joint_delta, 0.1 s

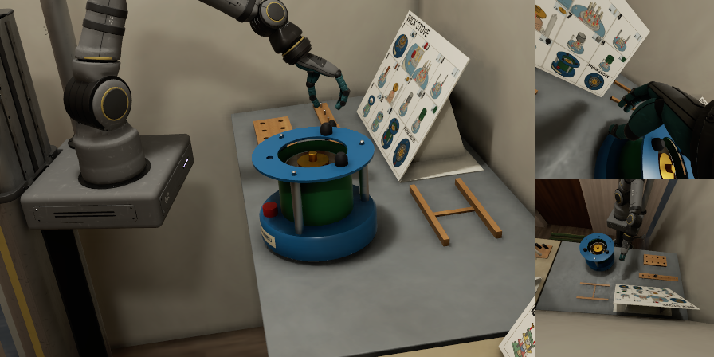R joints -59 15 -37 112 -25 26 54, 494 156 197, 0 0 -100, 99 -15 0, 35, tips 13 16 104, 20 63 105, 5 63 105. Torso joints 566. Base. Camera 609 -1187 734, -17 87 -46, 99 14 -10

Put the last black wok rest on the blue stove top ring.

R487566547460521474501501t500500500i500500500m500500500 B500500500
